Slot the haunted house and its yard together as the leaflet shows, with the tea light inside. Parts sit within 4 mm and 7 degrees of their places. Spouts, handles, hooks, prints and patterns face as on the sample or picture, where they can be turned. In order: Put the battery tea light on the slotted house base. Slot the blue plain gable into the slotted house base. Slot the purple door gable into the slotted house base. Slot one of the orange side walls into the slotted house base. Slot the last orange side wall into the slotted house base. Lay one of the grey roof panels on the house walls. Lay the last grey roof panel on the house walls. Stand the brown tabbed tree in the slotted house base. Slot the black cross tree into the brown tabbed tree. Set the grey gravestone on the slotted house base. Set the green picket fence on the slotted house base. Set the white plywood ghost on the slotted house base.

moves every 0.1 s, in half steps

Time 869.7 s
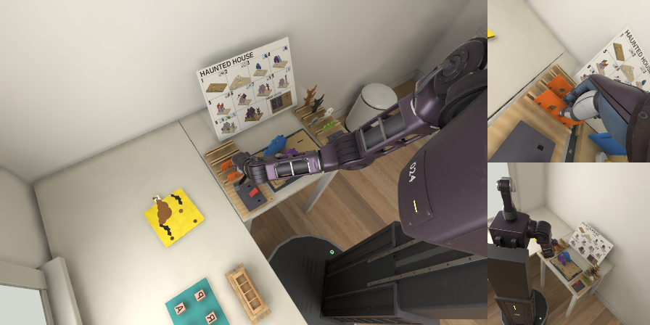C559 R503711369501599512446490583003t513530605i520545606m506545606r492534555l482533550e576640345

Rt503524489i496486494m499491494r500500498l500500498
Rt505537479i495481491m498486491l501500498
Rt506539475i494479489m498484489r500500497
Rt506537476m498484490l501500498
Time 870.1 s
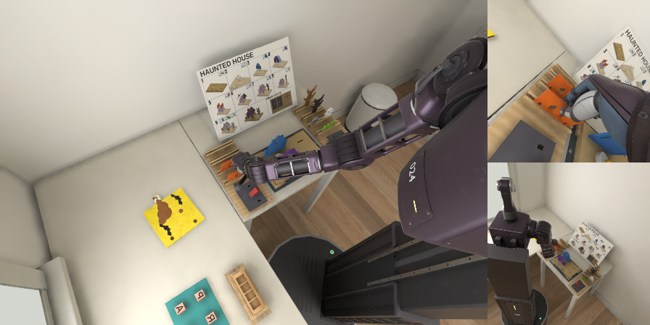C559 R503711369501599512446490584000t513533604i520544606m506544604r492534553l482533548e576640345

R500500498r500500498
R500498498r500500498l500500498
R500496498r500500498l500500498
R502492498
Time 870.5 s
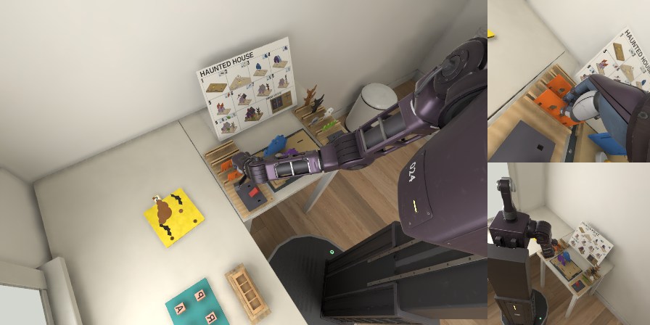C559 R503711369501599512446490584000t513533604i521544606m505545604r492533551l482533546e577640345

R502486498r500500498l500501498
R502478498
R500470498
R500466498500494502500r500501499l500501499e521500519
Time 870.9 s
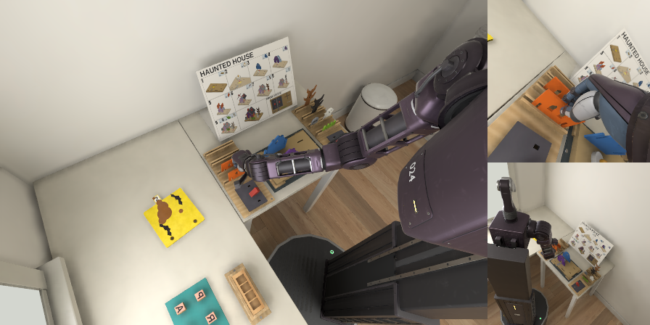C559 R503707369501599512446490584000t513533604i521544606m505545604r492533549l482534544e579640346

R502464498502484502500e529498533
R508464501502474502500e542496543
R514464502503464505500e551494548
R517468505503460505500t506536477m499483489r500501499l500501499
